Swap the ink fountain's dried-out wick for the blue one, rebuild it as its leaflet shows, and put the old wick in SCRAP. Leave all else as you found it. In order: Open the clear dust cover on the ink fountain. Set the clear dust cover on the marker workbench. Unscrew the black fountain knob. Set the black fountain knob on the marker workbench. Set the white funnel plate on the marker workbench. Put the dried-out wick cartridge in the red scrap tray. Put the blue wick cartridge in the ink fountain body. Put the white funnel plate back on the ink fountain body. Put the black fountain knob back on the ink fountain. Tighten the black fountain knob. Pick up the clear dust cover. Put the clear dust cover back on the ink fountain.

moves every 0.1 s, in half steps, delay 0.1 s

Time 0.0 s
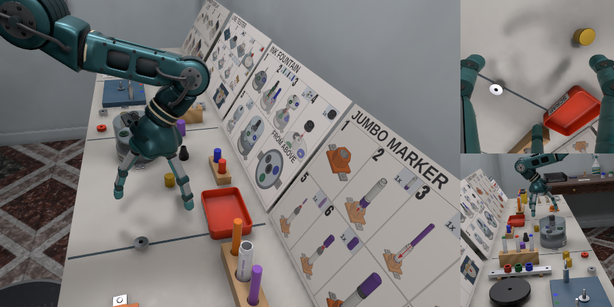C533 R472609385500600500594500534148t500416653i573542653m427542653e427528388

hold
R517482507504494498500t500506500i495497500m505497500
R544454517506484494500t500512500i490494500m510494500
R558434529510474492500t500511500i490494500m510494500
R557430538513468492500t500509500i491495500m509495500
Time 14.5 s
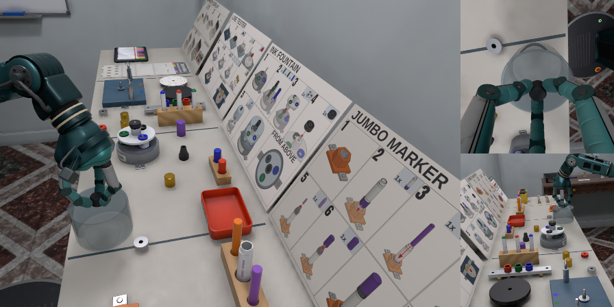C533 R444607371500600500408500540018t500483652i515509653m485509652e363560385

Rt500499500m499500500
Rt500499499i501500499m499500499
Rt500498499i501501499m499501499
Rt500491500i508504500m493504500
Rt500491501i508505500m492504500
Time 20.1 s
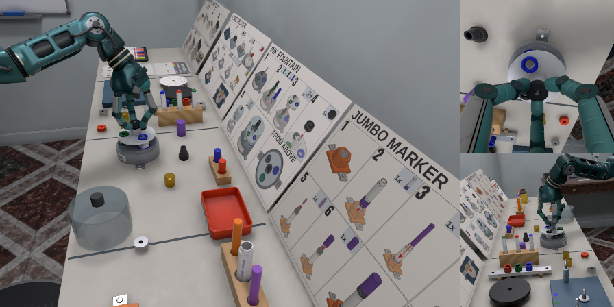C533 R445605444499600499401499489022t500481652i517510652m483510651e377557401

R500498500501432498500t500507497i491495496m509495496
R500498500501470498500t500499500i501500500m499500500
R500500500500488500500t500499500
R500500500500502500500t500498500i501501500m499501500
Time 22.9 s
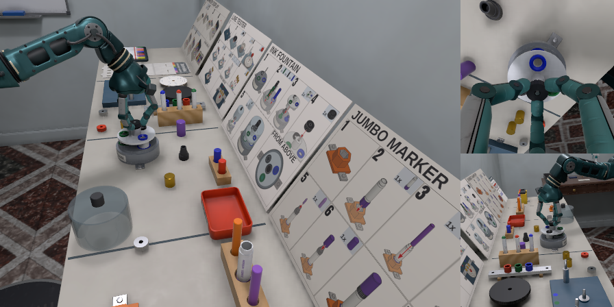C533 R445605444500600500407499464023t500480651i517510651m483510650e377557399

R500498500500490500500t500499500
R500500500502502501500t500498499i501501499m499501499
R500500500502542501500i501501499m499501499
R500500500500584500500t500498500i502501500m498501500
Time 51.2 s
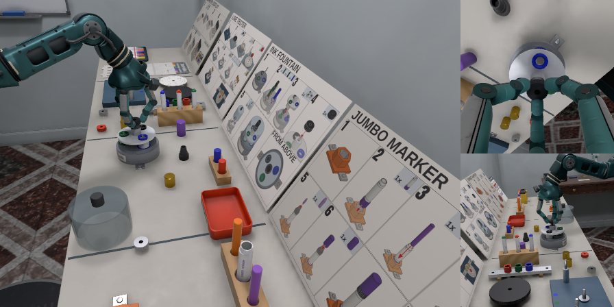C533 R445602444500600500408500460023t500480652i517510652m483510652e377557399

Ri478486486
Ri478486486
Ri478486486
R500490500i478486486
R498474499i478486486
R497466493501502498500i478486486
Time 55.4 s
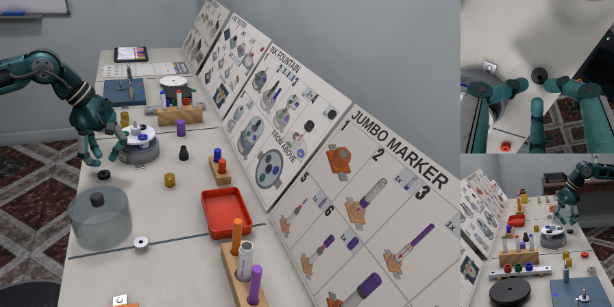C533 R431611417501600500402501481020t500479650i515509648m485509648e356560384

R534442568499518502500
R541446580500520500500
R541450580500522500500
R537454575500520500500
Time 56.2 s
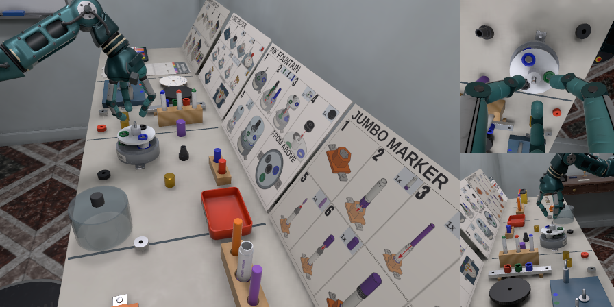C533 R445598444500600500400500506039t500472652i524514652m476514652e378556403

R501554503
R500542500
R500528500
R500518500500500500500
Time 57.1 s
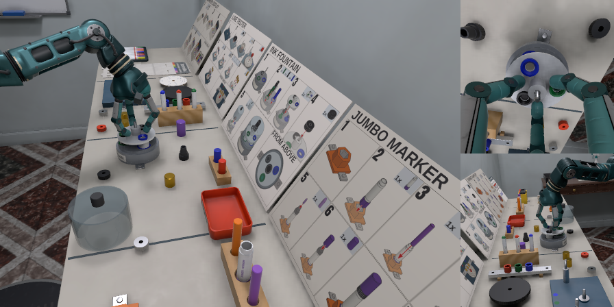C533 R445608444500600500400500506039t500472652i524514652m476514652e378556402

Rt500512500i490494500m510494500
Rt500502499i497498499m503498499
Rt500510495i486492493m513492493
Rt500519490i477487485m523487485
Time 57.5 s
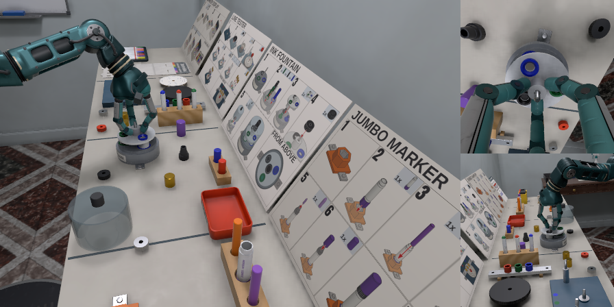C533 R445608444500600500400500506023t500480653i518510653m483510653e378556402

Rt500525486i470483479m530483479
hold
Rm528484480
Rt500523487
hold
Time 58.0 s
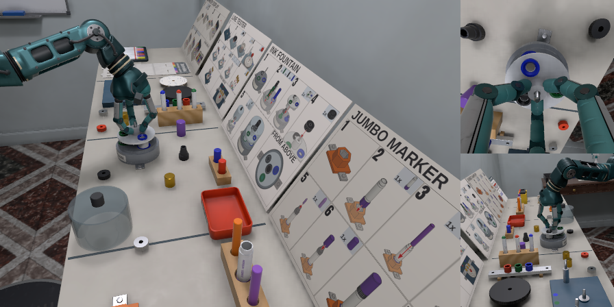C533 R445608444500600500400500506018t500482651i515509651m485509650e377556402

R500496500
R500482500
R500466500
R500448500
R500438500
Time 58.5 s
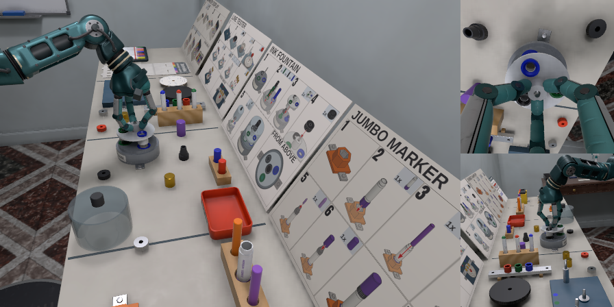C533 R445604444500600500400500506018t500482651i515509651m485509650e378556403

R500432500
R501436496
R505456482
R508478462
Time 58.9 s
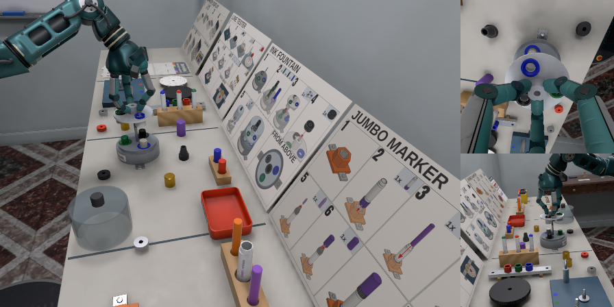C533 R445591444500600500400500506018t500482651i515509651m485509650e380555404

R513504434
R519524414
R520534401
R522536399
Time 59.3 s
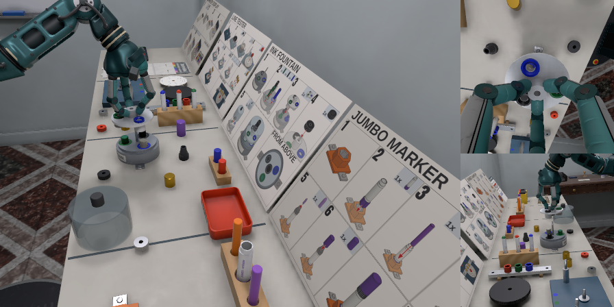C533 R448591431500600500400500506018t500482651i515509651m485509650e379557399

R522536399
R521536403
R518538416
R514544432
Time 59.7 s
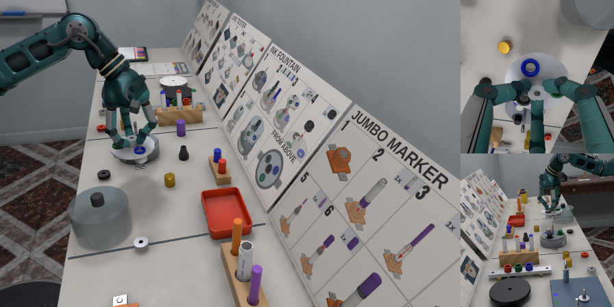C533 R452599409500600500400500506018t500482651i515509651m485509650e375559391

R508560460
R504570483
R501560496
R499544502
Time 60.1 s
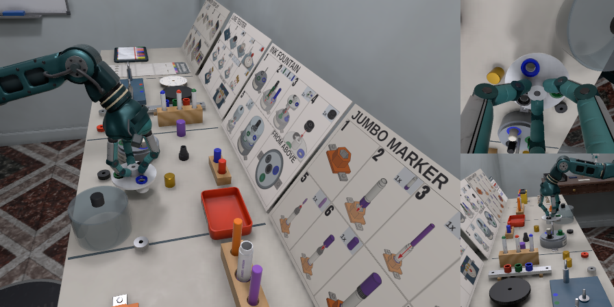C533 R454611400499600500400499506018t500482651i515509651m485509650e373559388

R499530502
R499520502
hold
R500502500
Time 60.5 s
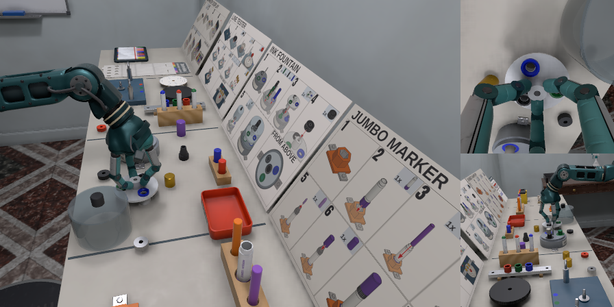C533 R454619400500600500400500506018t500482651i515509651m485509650e372559388

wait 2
Rt500518491i478487486m522488487
Rt500506497i492495496m508496496
Rt500499500i501500500m499500500
Rt500499500
Rt500499500i501501500m499501500
Rt500498500i501501500m499501500
Rt500494500i505503500m495503500
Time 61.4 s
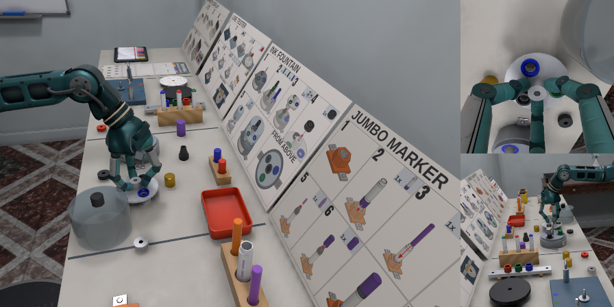C533 R454619400500600500400500506024t500479651i518510651m482510651e372559388

Rt500492501i506504501m494504501
Rt500494501
hold
hold
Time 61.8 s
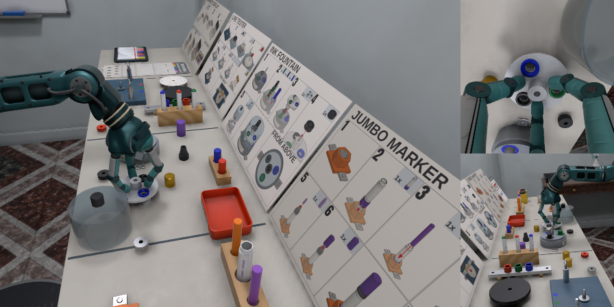C533 R454619400500600500400500506038t500472652i524514652m476514652e372559388

Ri501501500
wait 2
R500484500t500501500i499500500m501500500
R499466502t500507498i491495497m509495497
R498452511500504500500t500502500i499499500m501499500
R498446525500508500500t500506498i493496497m507496497
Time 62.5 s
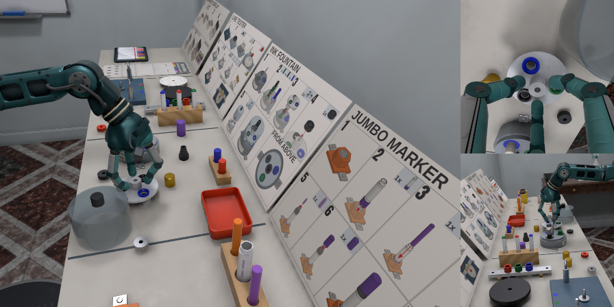C533 R454615400500600500400500506034t500474652i522513652m478513652e372559388

R497450551500516500500t500514495i483490492m516491492
R494460578500524500500t500498501i502501502m497502502
R491468593499530502500i507504504
R491468597501532503500m489506505
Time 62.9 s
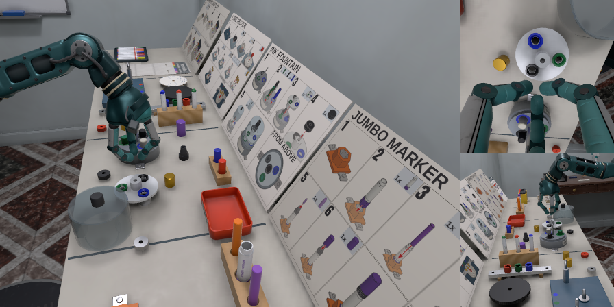C533 R453604413501600500402501520018t500480650i514508650m486508649e376558393

R491468597502530501500t500497501
R491470590500528500500
R493478572500524500500
R495488554502518501500
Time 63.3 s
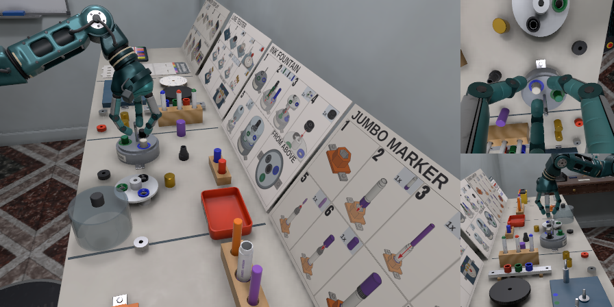C533 R451598433501600500409501541033t500475652i521512653m478513652e383555404

R498502532
R498512513499504502500
R501510503
R500504500
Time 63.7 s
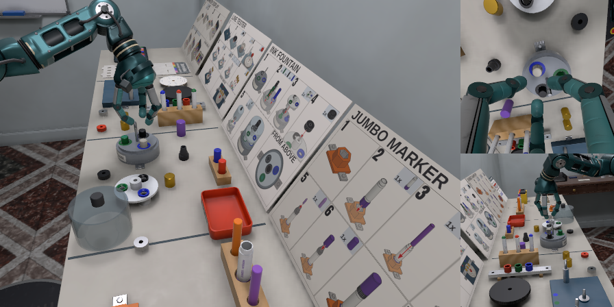C533 R451598438500600500412500547033t500474652i521512653m478513652e384553406

hold
hold
R500516500
R500532500
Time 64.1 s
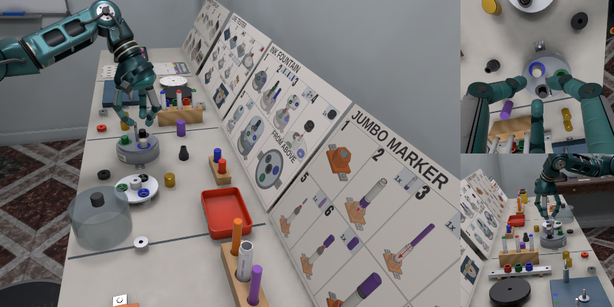C533 R451599439500600500412500547033t500474652i521512653m478513652e385553407

R501546498
R501552498501500498500
R500550500
R500540500
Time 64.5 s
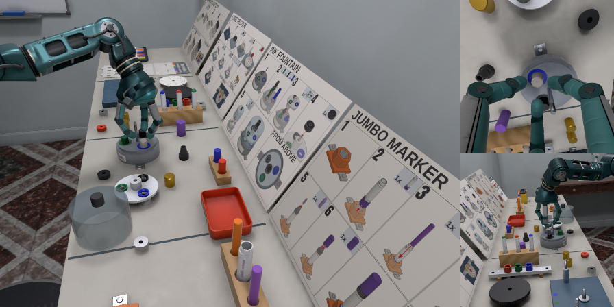C533 R451610438500600500412500547033t500474652i521512653m478513652e384554406

R500528500
R500520500
R500510500
hold
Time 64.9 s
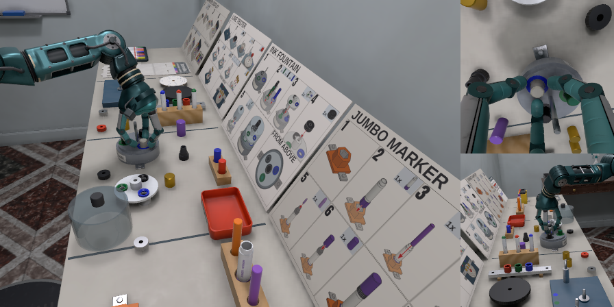C533 R451615438500600500412500547033t500474652i521512653m478513652e384554406

hold
Rt500506500i495497500m505497500
Rt500511500i490494500m510494500
Rt500512500i490494500m510494500
Rt500506498i492495497m507496497
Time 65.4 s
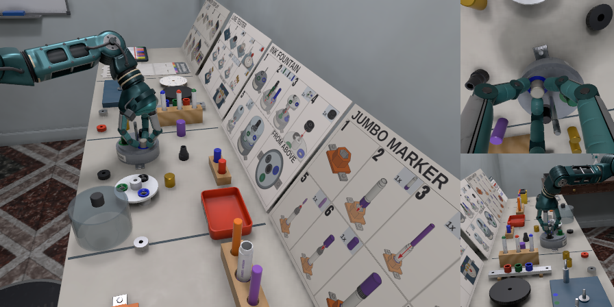C533 R451615438500600500412500547019t500482653i516509653m484509653e383554406

Rt500512494i484491490m516491491
Rt500519489i475486482m524486483
Rt500520488i475485481m525486482
Ri475486483
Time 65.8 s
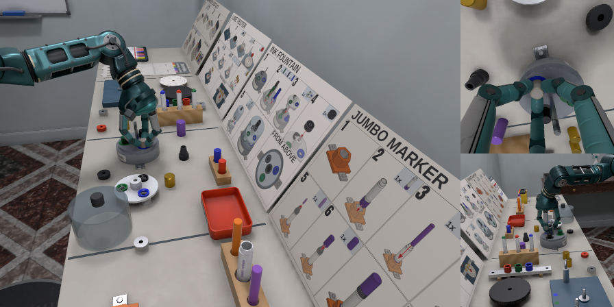C533 R451615438500600500412500547013t500485652i513507652m487508652e383554406

Rt500519489m524486483
Ri476486483
hold
R500492500
R500474500
